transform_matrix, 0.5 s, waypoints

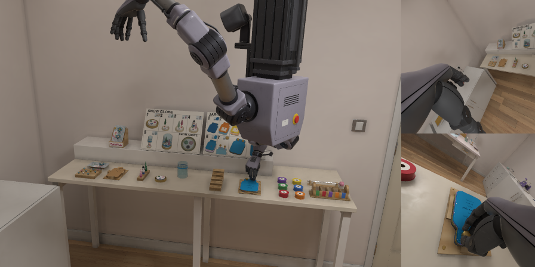R 343 -453 894, -1 -1 -100, -18 98 -1, 8, tips 15 37 123, 22 60 124, 5 60 124, -11 40 60, -27 38 55. L 293 483 1753, 0 0 -100, -100 0 0, 96, tips 15 12 123, 26 -105 124, 5 -106 125, -16 -106 122, -40 -102 103. Base. Camera -720 1244 1783, 64 -71 -29, -74 -67 2
right matrix: -0.984 -0.179 -0.007 0.343 -0.179 0.984 -0.012 -0.453 0.009 -0.010 -1.000 0.894; gripper: 0.008; thumb: 0.015 0.037 0.123; index: 0.022 0.060 0.124; middle: 0.005 0.060 0.124; ring: -0.011 0.040 0.060; little: -0.027 0.038 0.055
left matrix: 0.000 -1.000 0.001 0.293 -1.000 0.000 -0.001 0.483 0.001 -0.001 -1.000 1.753; gripper: 0.096; thumb: 0.015 0.012 0.123; index: 0.026 -0.105 0.124; middle: 0.005 -0.106 0.125; ring: -0.016 -0.106 0.122; little: -0.040 -0.102 0.103
base: 0.000 0.000 0.000

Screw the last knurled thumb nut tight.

right matrix: -0.644 0.765 -0.010 0.342 0.765 0.644 -0.003 -0.450 0.004 -0.009 -1.000 0.893; gripper: 0.000; thumb: 0.019 0.065 0.109; index: 0.021 0.047 0.119; middle: 0.005 0.045 0.117; ring: -0.011 0.041 0.057; little: -0.027 0.040 0.051
left matrix: 0.000 -1.000 0.000 0.293 -1.000 0.000 0.000 0.484 0.000 0.000 -1.000 1.753
